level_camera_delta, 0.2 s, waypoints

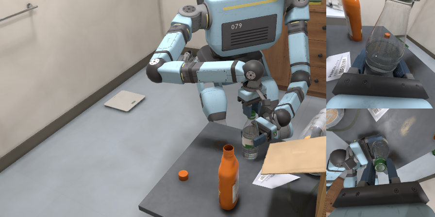R 262 754 1101, 0 100 0, -89 0 -45, 30. L 260 884 1099, -86 14 -50, -50 0 86, 62. Camera 979, -6 54 84, 99 11 0

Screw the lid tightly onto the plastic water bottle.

R500504500500562500470 L501500500501500500491
